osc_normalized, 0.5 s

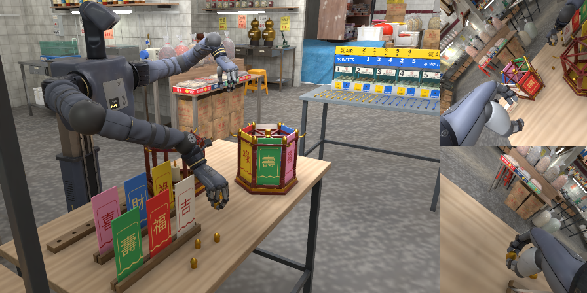R 616 -184 79, 0 0 -100, 98 -18 0, 9, tips 15 34 124, 24 59 125, 7 59 125, -10 40 60, -21 39 54. L 447 339 352, 0 0 -100, -87 50 0, 40, tips 15 -19 124, 23 -75 126, 7 -74 125, -10 -41 66, -22 -39 60. Base. Camera 1018 -1141 652, -35 87 -34, 93 37 -1

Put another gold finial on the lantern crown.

[-0.318, 0.220, 0.405, 0.000, 0.001, 0.558, 1.00, 0.000, 0.000, 0.000, 0.000, 0.000, 0.000, 0.000, 0.000, 0.000, -0.002, 0.008, -0.017, -0.003, 0.009, -0.015, 0.000, 0.000, 0.000, 0.000, 0.000, 0.000, 0.16, 0.000, 0.000, 0.000, 0.000, 0.000, 0.000, 0.000, 0.000, 0.000, 0.000, 0.000, 0.000, 0.000, 0.000, 0.000, 0.000, 0.000, 0.000]
